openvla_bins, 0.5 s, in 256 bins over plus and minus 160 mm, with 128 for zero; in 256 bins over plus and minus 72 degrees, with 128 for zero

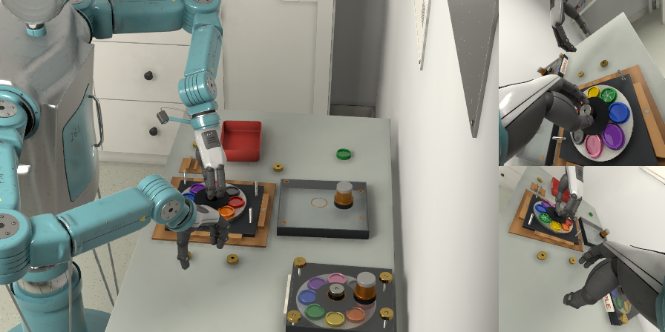R -94 167 1621, 1 82 57, 68 -43 60, 70, tips 15 4 124, 23 90 125, 6 90 125. L -84 50 1843, 1 82 58, -39 -53 75, 19, tips 15 -30 124, 24 -64 125, 6 -63 125. Base. Camera 1150, -1 -82 -57

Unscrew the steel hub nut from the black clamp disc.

128 128 128 128 128 128 186 128 128 128 128 128 128 128 128 128 128 128 128 126 50 73 10 128 131 129 129 128 128 128 127 128 128 128 128
